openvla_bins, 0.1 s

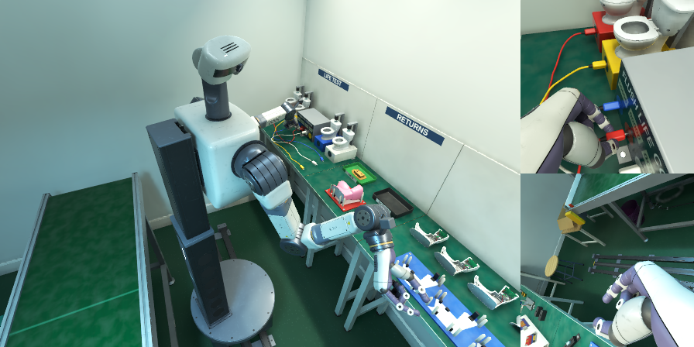R 370 305 635, 73 60 -32, -66 73 -16, 12, tips 15 28 124, 15 66 125, 6 43 74, -10 41 66, -22 39 59. L 235 -282 1701, 60 59 54, 41 35 -84, 1, tips 14 -36 124, 16 -57 125, 7 -45 62, -10 -43 56, -22 -42 51. Base. Camera 894, -2 -78 -63

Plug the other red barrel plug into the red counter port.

128 128 128 128 128 128 32 128 128 128 128 128 128 128 128 128 128 128 128 128 128 128 128 128 128 127 125 126 0 129 125 126 129 131 126 128 128 128 128 128 128 128 128 128 128 128 128
